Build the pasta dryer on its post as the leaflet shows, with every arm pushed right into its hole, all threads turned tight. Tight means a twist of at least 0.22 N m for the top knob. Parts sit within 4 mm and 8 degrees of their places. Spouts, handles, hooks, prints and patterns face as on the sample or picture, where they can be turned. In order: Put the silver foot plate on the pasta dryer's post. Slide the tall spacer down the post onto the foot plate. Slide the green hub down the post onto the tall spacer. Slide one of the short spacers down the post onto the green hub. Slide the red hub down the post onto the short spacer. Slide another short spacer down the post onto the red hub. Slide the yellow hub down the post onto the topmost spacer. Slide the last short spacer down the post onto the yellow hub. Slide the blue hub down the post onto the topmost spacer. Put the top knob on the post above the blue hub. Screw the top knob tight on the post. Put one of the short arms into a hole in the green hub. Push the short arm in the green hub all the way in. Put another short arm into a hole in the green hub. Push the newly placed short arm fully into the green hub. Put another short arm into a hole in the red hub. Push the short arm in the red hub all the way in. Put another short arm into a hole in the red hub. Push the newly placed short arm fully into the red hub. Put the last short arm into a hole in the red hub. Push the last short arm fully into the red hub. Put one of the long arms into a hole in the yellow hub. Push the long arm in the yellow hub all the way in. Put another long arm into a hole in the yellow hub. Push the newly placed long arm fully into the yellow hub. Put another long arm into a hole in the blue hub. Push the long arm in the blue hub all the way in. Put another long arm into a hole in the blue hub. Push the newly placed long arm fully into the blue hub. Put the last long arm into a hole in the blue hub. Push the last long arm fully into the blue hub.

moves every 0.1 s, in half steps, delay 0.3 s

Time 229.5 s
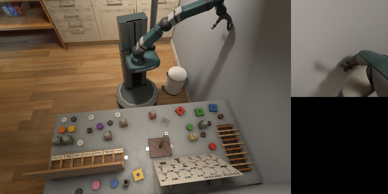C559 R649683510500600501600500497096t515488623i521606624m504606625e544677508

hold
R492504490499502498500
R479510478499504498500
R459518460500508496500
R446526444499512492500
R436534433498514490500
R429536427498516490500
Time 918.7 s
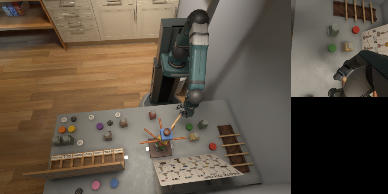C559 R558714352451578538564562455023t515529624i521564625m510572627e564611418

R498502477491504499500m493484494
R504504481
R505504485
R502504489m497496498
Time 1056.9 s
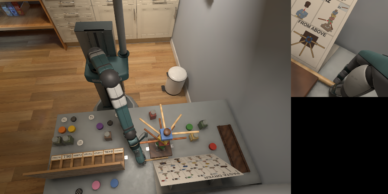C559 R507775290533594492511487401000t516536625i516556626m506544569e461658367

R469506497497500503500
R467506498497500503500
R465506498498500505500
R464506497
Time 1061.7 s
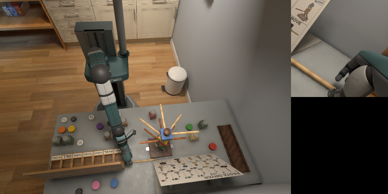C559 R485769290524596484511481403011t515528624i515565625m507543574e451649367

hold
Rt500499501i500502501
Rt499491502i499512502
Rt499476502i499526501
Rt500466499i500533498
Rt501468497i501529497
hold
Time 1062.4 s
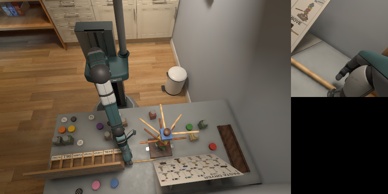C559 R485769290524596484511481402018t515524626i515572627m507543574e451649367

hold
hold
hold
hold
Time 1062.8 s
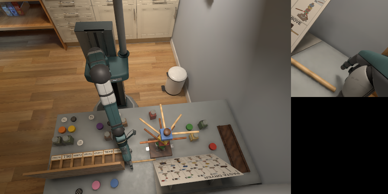C559 R485769290524596484511481402069t515490624i515604624m507543574e451649367

hold
Rt500501500i500497501
Rt500511501i500482498
Rt500515501i500482497
Rt500514497i500485491
Rt500511492i501487485
Rt500513483i501489487
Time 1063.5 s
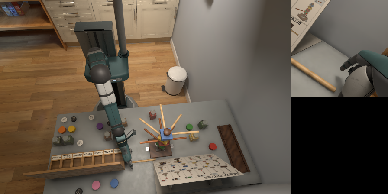C559 R485769290524596484511481402059t516494624i515593624m507543574e451649367

Ri501490492
Rt501511490i501491498
Rt501511496i501489500
Rt501511498i500495500
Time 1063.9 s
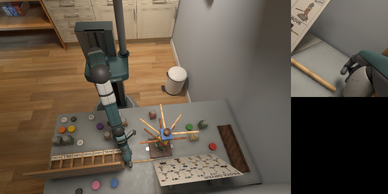C559 R485769290524596484511481402035t516510617i516577610m507543574e451649367

Rt501510499i501495500
hold
Rt499497500
Rt499494500i500499500
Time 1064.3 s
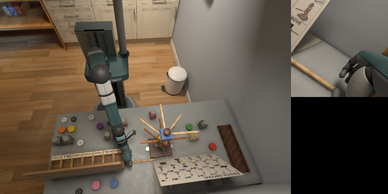C559 R485769290524596484511481402015t517525606i517566608m507543574e451649367

Rt500501500
Rt501503500
Rt501504500
Rt500499500i500499500
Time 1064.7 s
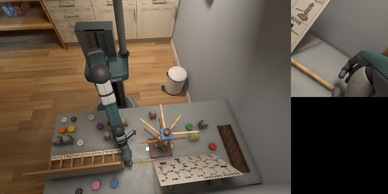C559 R485769290524596484511481402013t517525606i518564608m507543574e451649367

Rt500501499i500497499m500500498
Rt500499500i500499500m499500500
Rt500503499i500498499m500500499
Rt500502500i500502500m500500501
hold
R508504499504500500500
R522508496508500499500
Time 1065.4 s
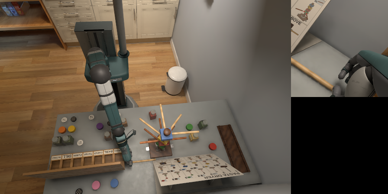C559 R485769290524596484511481402009t517528606i518562607m506543574e451649367

R532512494511502496500
R536512493513502495500
R534514493512502498500
R534514493512502498500
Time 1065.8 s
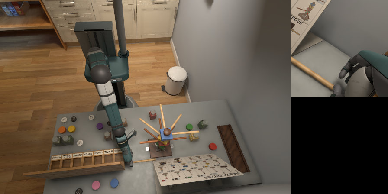C559 R487770290524596487511484402008t517530606i518564607m506543574e452650367

R535514495510502498500
R535516497507500497500
R533516498506500498500
R528518500504498499500
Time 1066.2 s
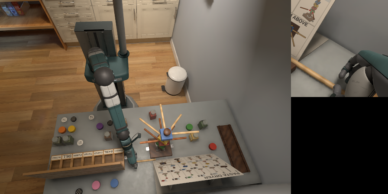C559 R494773289526596495509492401008t517530606i518564607m506543574e455653366

R520514501
hold
hold
hold
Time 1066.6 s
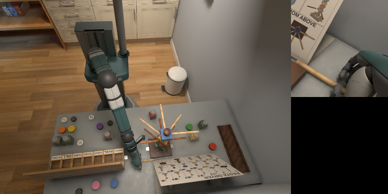C559 R501777288527596499509497400008t517530606i518564607m506543574e458658366

hold
R502506499498498501500
R504514500
R505518502498498501500
R504514500
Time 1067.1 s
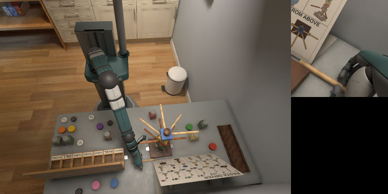C559 R502777289528596499510497401008t517530606i518564607m506543574e459659366

R503508501
hold
R500506500t501499501
Rt501499502
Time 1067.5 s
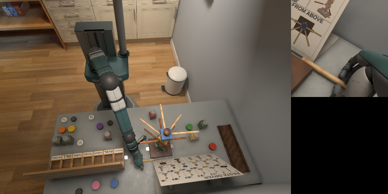C559 R503780289527596499511495401008t517531605i518564607m506543574e459661365

Rt500504502i500495501
hold
Rt500504501i500495500
Ri501494499
Ri501494499
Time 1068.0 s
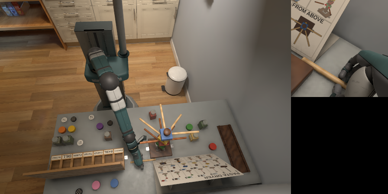C559 R503780289527596499511495401005t517532606i518562608m506543574e459661365

Rt500498500i500499499
Rt500500499i500498498m500500498
Rt501503498i501496497m500500497
Rt500504499m500500497
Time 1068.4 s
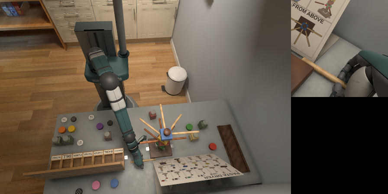C559 R503780289527596499511495401001t518534606i519557608m506543574e459661365

Rt500505499i501495498m500500497
Rm500500497
Rm500500497
Ri501495498m500500497
R500502500m500500497
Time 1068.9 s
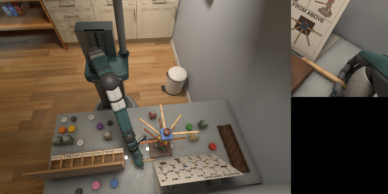C559 R503780289527596499511495401000t518535605i519557607m506544571e459661365

R497494499
R496484500m500500497
R491476499t500503499m500500497
R489474500500502500500t500502500i500497499m500501498
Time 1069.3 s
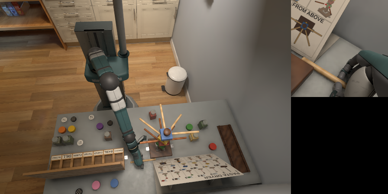C559 R503780289527596499511495401000t518535605i519557608m507544568e459661365

R485474501t500501500i500498499m500501500
R482474503500502500500m500500502
R475470503500504500500
R469472503m500500502
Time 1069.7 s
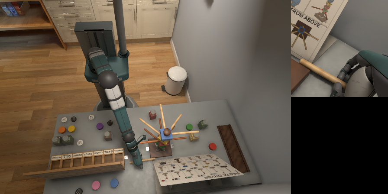C559 R502776289527596498511495401001t518535606i519557608m507544564e458658366

R465472503501504502500
R463476504
R455482506502500506500
R449488507502498510500
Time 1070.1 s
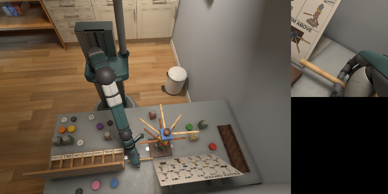C559 R497771289527596498508495400001t518534606i519557608m507544566e456652367

R445492506502496512500
R443494507503496514500
R440494506505496513500
R438494507505496513500
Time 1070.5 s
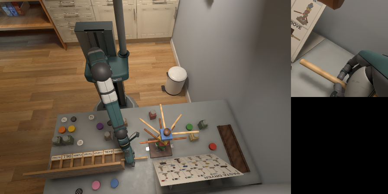C559 R488767290523597498508496400001t518534606i519557608m507544566e451647369

R438494507503496514500
R440494506502496512500
R446496506504496511500
R455500505504496509500
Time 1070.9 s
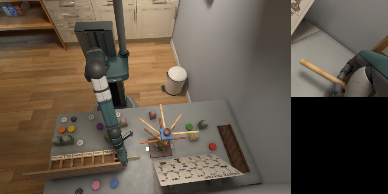C559 R476766292514599501511500401001t518534606i519557608m507544566e446643369

R469510503502498506500
R484518502501500504500
R494514500
R497506499
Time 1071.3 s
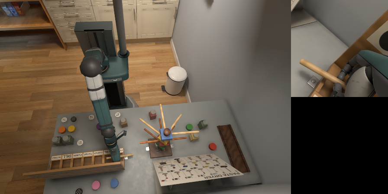C559 R465765293507600504514503401001t518534606i519557608m507544566e441641370

hold
Rt501502498i500498499
hold
R500506500
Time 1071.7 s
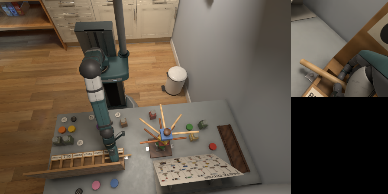C559 R463767293505600504514504401001t518534606i519557608m507544566e441642369

R500510500503500501500
R500514500
R502512499503500501500
R502512499503500501500
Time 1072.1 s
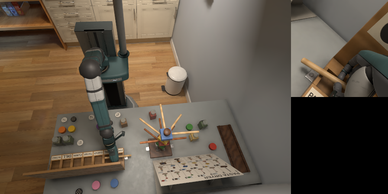C559 R462768293505600504514504401001t518535605i518557608m507544566e441642368

R500512500503498501500
hold
R500504500
hold
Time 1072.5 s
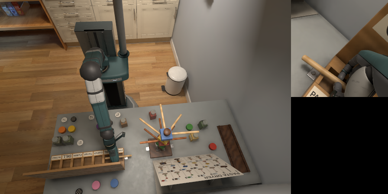C559 R463770293505600507514506401001t518535605i518557608m507544566e441644367

hold
hold
Rt500501500i500499500
Rt500499500i500501500
